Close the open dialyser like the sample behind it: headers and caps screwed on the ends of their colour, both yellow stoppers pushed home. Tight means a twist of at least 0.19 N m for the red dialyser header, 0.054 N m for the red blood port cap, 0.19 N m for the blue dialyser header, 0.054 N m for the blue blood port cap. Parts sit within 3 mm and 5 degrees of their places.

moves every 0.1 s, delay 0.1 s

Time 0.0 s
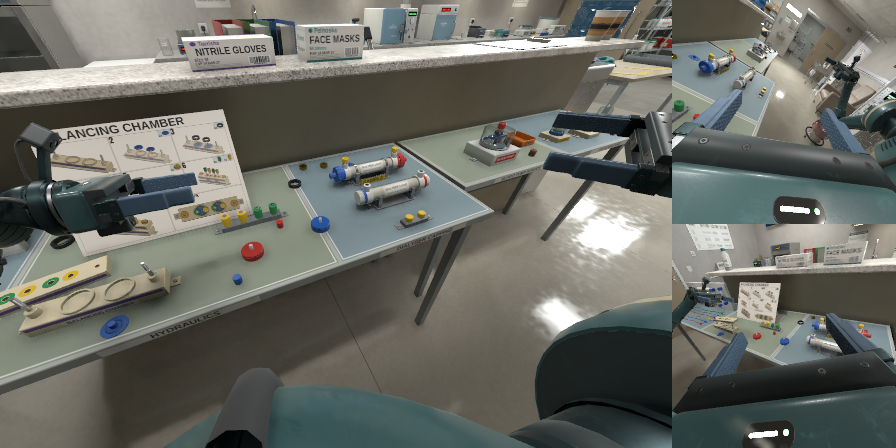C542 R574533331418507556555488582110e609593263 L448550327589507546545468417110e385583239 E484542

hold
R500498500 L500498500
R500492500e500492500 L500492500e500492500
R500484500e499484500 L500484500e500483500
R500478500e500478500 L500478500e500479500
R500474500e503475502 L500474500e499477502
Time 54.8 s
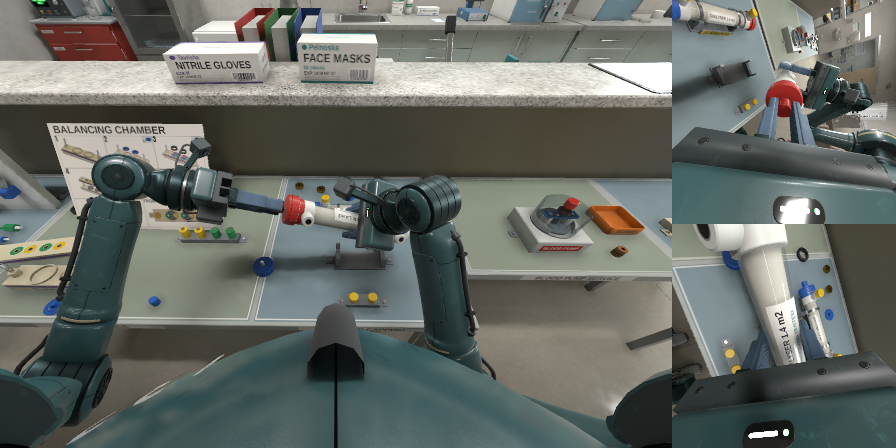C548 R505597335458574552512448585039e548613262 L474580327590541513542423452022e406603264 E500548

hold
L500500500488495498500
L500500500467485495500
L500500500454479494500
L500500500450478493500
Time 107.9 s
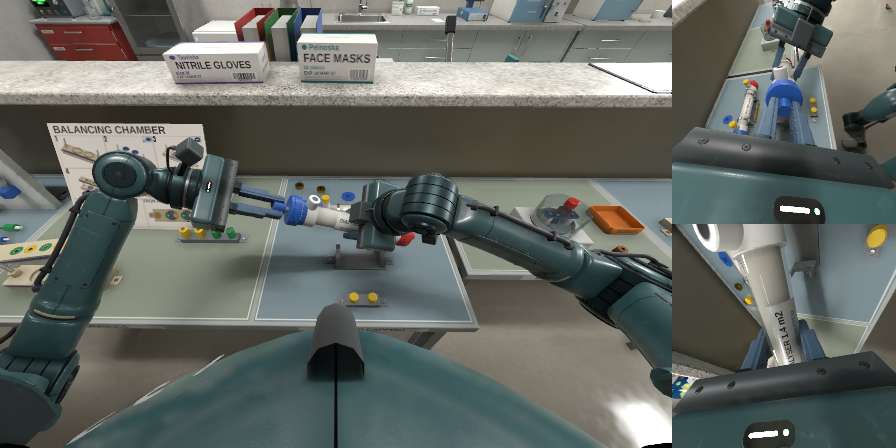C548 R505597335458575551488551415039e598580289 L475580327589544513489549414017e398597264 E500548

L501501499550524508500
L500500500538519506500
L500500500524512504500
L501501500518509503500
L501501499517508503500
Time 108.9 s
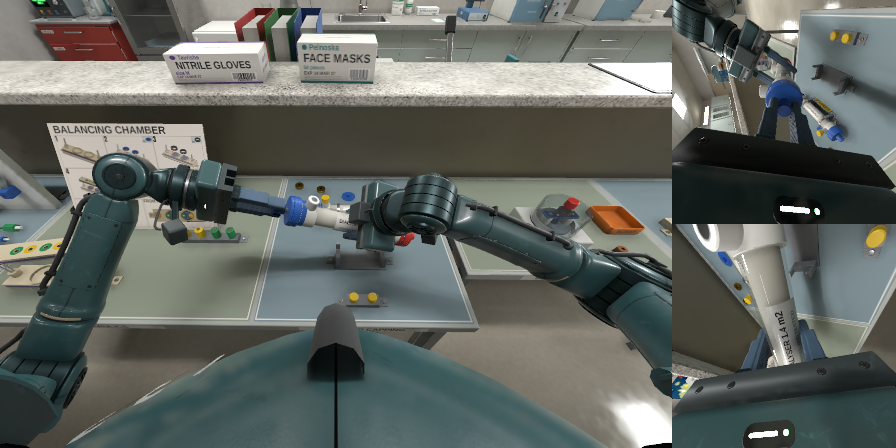C548 R505597335458575551488551415039e597580289 L475580327589543513455585529017e400598264 E500548

L501501499552524509500
L500501500552525509500
L500501500551525509500
L500501500551524508500
L500501499552524508500
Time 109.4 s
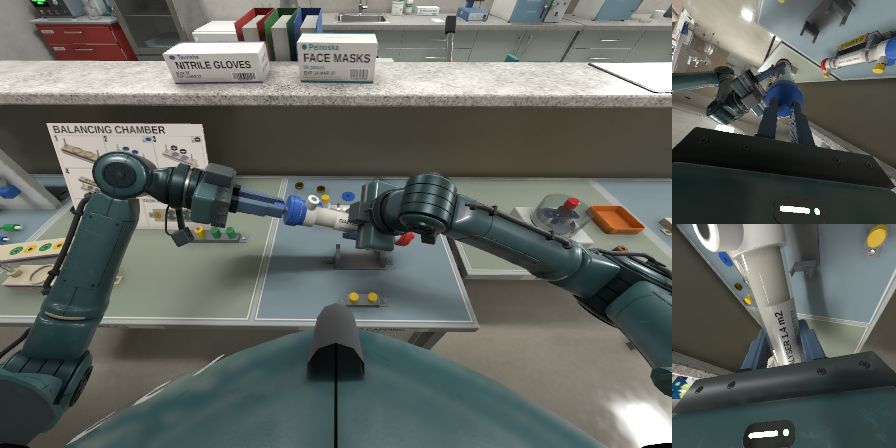C548 R505597335458575551488552415039e597580289 L475580327589543513481511598017e401599264 E500548

L500500500553525508500
L500500500552525509500e504502501
L500501500552524509500
L500501500552524508500
L500501500551525508500
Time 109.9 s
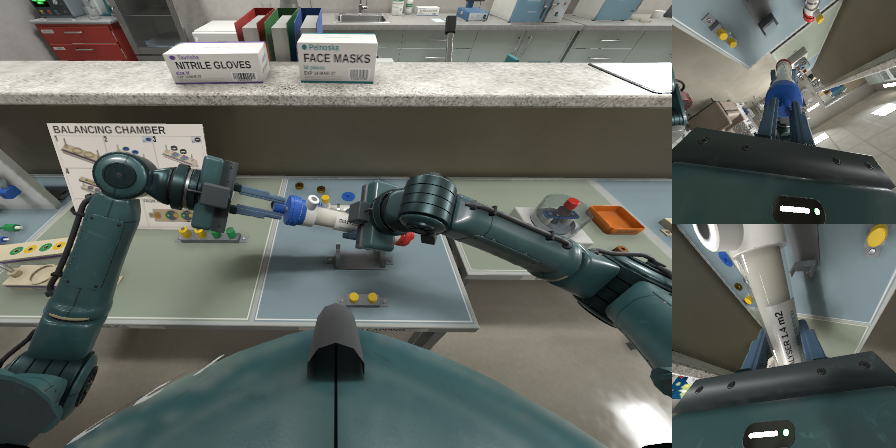C548 R505597335458575551488551415039e597580289 L476580327589543513528425560017e402600264 E500548

L500500500552525508500
L500500500552525508500
L500500500548523508500
L500500500530514505500
L499501500511505502500
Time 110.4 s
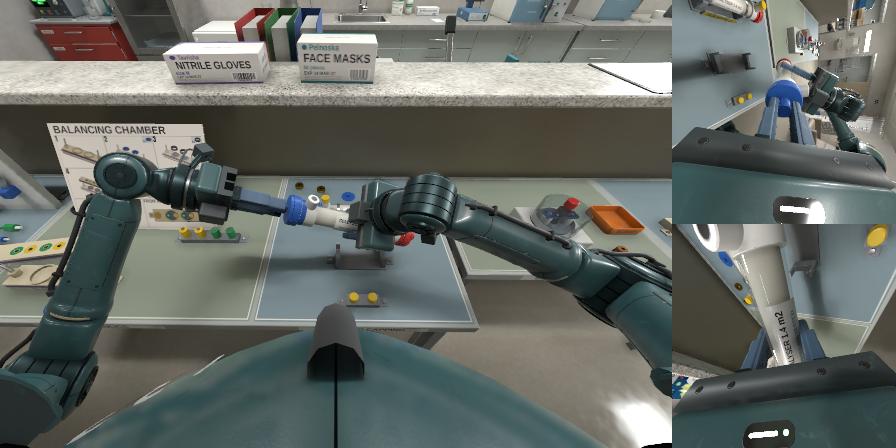C548 R505597335458575552487551415039e597580289 L476580327589543513544420459017e402600264 E500548

hold
L500500500
L500500500500500501510
hold
hold
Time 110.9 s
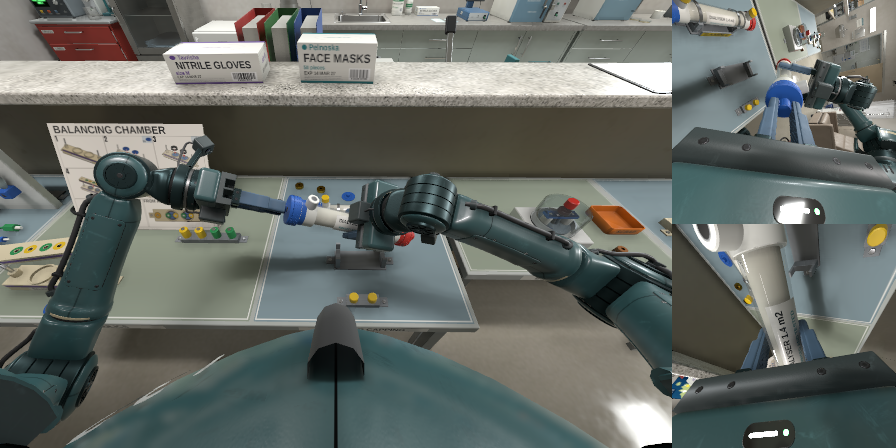C548 R505597335458575551487551415039e597580289 L476580327589543513543426449017e402600264 E500548

hold
L500500500496498499500
L500500500478489496500e503502499
L500500499459480494500
L500499499451477493500
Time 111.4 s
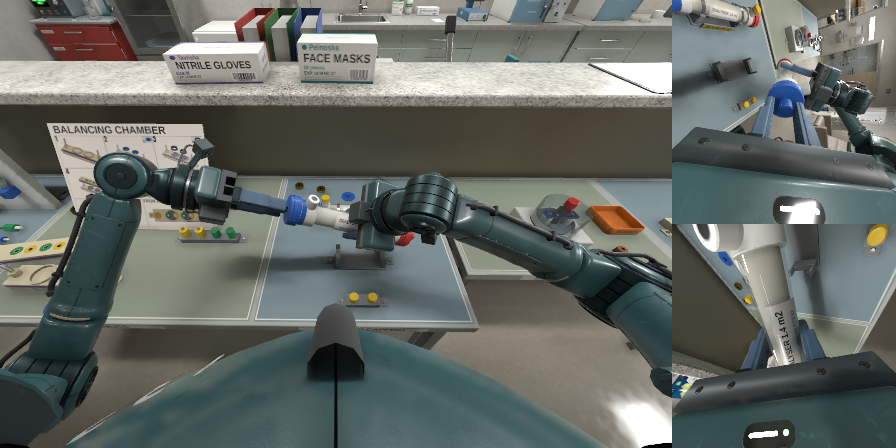C548 R505597335458575551487551415039e597580289 L476580327589543513545418464027e403600264 E500548

L500499500450476492500
L500500500448475492500
L500500500449476492500
L500500500449476492500e501501501
L500500500449476493500
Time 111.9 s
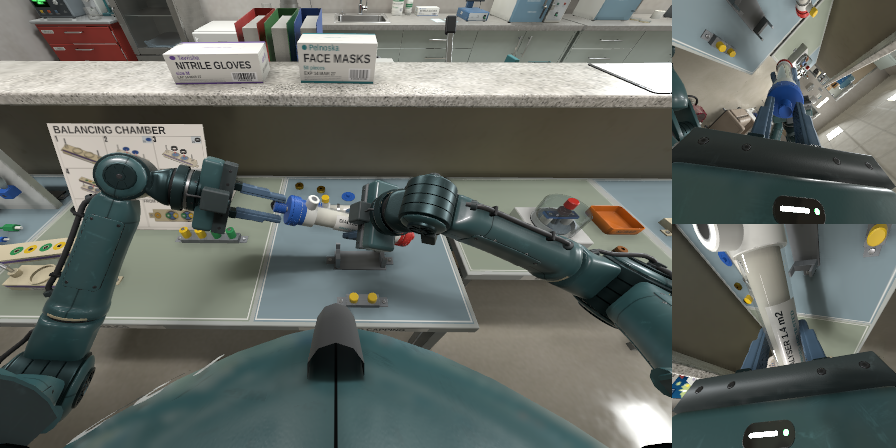C548 R505597335458575551487551415039e597580289 L475580327589543513526427564027e402600264 E500548

L500500500449476493500
L500500500449475492500
L500500500449475492500
L500500500448476492500
L500500500449476492500e501500500
